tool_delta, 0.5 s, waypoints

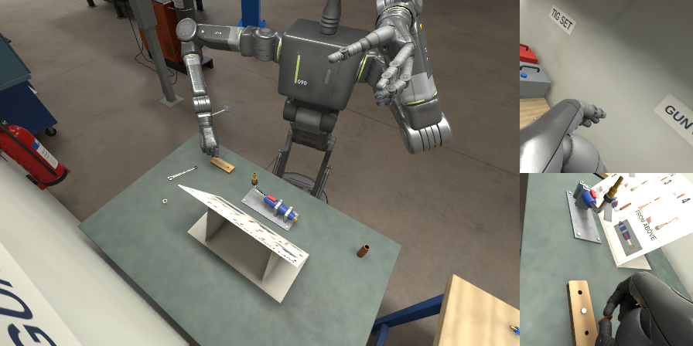R -187 812 742, 0 100 0, 26 0 -97, 0, tips 17 35 106, 19 54 108, 7 45 65, -10 43 57, -22 41 52. L 168 218 393, -83 31 -46, -47 4 88, 96, tips 15 12 123, 21 -106 124, 4 -106 125, -13 -107 122, -28 -104 102. Base. Camera 878, 1 79 62, 100 -1 0

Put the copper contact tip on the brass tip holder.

R519535444497501433500t500504498i500497498m500500500r500500500l500500500 L500500500500500500500 B500500500
